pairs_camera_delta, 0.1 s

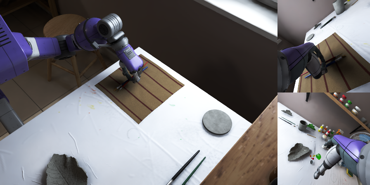R -358 94 595, 0 62 78, 63 61 -48, 96, tips 15 -12 123, 21 106 124, 4 106 125, -13 107 122. L -28 -47 1048, 4 65 76, -73 -50 46, 0, tips 18 -37 106, 20 -52 108, 7 -44 64, -10 -42 58. Base. Camera 1552, 0 -62 -78

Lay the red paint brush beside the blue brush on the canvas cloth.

L: position x=+0 y=+4 z=+6 grip=+1 thumb thumb_x=+0 thumb_y=-3 thumb_z=-1 index index_x=+1 index_y=+3 index_z=-2 middle middle_x=+0 middle_y=+0 middle_z=+1 ring ring_x=+0 ring_y=+0 ring_z=+0
